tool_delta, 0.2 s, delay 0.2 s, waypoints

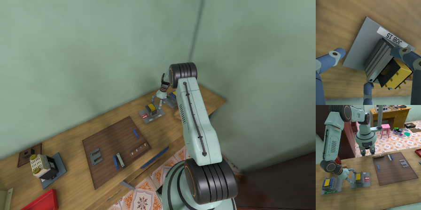R 6 685 642, -24 96 -14, -82 -28 -49, 95, tips 0 -56 147, 49 26 147, -49 26 147. Base. Camera 768, 0 73 68, 100 0 0

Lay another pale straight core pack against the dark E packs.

R500489497508500500475t500512499i486495499m514494499 B500500500
